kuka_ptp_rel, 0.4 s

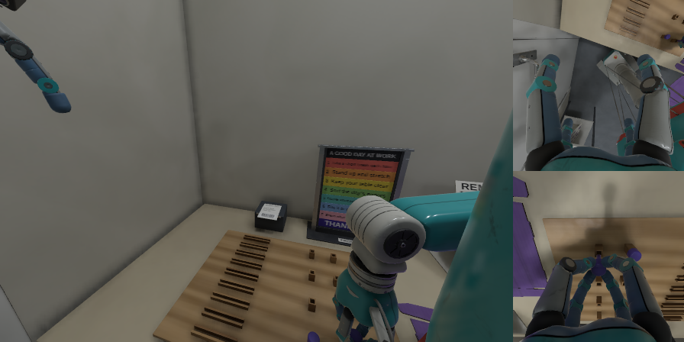R joints -19 57 -28 137 35 -86 64, 165 -337 93, -1 1 -100, 95 -30 -1, 16, tips 0 -14 123, 15 0 123, 0 14 124, -14 0 123. L joints 100 27 -66 85 -78 99 -9, 418 6 465, 0 0 -100, 0 -100 0, 126, tips 0 73 123, 73 0 123, 0 -73 123, -73 0 123. Torso joints 593. Base. Head -46 17. Camera 141 -67 452, 67 -68 -30, -72 -70 0

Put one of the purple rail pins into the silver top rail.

R: PTP_REL {A1 -2.31, A2 10.21, A3 13.71, A4 4.40, A5 15.05, A6 -0.10, A7 -1.39}
R: GRIP(0.8)
